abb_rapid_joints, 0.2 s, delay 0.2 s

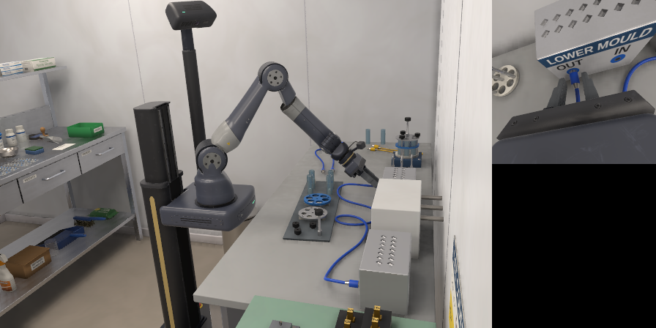R joints -28 48 91 -98 21 -62, 624 213 62, 75 0 -67, 0 -100 0, 31. Torso joints 509. Base. Camera 773 -1409 692, -36 88 -31, 93 35 -9
MoveAbsJ [-28.1,47.5,90.6,-97.6,20.9,-62.2], vmax, fine, tool0;
g_MoveTo 31.2;
Set_torso [508.6];
Set_base [0.0,0.0,0.0];

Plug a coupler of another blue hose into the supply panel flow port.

MoveAbsJ [-33.4,39.1,96.6,-88.1,29.8,-60.2], vmax, fine, tool0;
Set_base [0.3,0.0,0.0];
